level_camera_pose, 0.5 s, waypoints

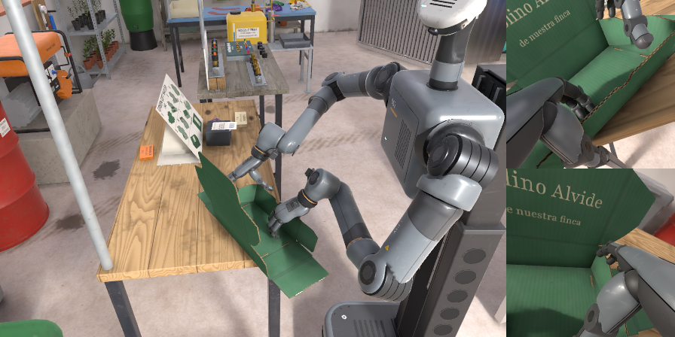R -45 767 997, 9 97 -24, -99 8 -7, 96, tips 17 -37 106, 32 129 106, 6 131 107, -20 130 104. L 78 831 909, -1 98 20, 97 -4 25, 57, tips 17 -10 124, 27 -83 124, 6 -84 124, -16 -84 121. Base. Camera 1655, -2 55 83, 100 3 0
R489692499509597476401508493096t500500500i500500500m500500500r500500500 L519708477499598520597496525057t500500500i500500500m500500500r500500500 B500500500

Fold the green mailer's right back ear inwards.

R488695500501597475401498489096m500499501 L519711477501597523597493525058t500500499m500501500r499491502
